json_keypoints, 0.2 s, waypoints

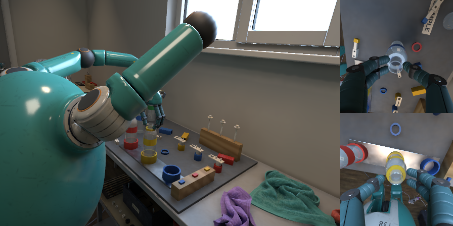R 373 -99 197, 0 -2 -100, 0 -100 2, 42, tips 0 -32 145, 12 28 147, -12 28 146. L 590 155 188, -3 1 -100, 99 -12 -3, 25, tips 0 21 144, 12 -21 146, -12 -21 146. Base. Camera -256 -602 510, 80 52 -31, 57 -82 8
{"right": {"points": [373.2, -96.2, 316.9, 372.7, -67.7, 196.2, 373.0, -130.1, 197.6], "thumb": [0.0, -31.6, 145.5], "index": [11.5, 27.9, 146.6], "middle": [-11.5, 27.8, 146.4]}, "left": {"points": [593.0, 154.2, 307.7, 611.7, 152.4, 187.2, 567.5, 157.8, 188.4], "thumb": [0.0, 20.7, 144.3], "index": [11.5, -20.9, 145.7], "middle": [-11.5, -20.9, 145.9]}, "base": [0.0, 0.0, 0.000]}

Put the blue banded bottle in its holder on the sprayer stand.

{"right": {"points": [372.8, -95.2, 338.8, 372.2, -62.3, 218.1, 372.5, -133.8, 219.7], "thumb": [0.0, -35.5, 145.4], "index": [11.5, 33.7, 146.5], "middle": [-11.5, 33.6, 146.3]}, "left": {"points": [592.0, 153.8, 301.8, 610.8, 151.9, 181.2, 566.7, 157.3, 182.4], "thumb": [0.0, 19.7, 145.3], "index": [11.5, -18.9, 146.7], "middle": [-11.5, -17.9, 146.9]}, "base": [0.0, 0.1, 0.000]}
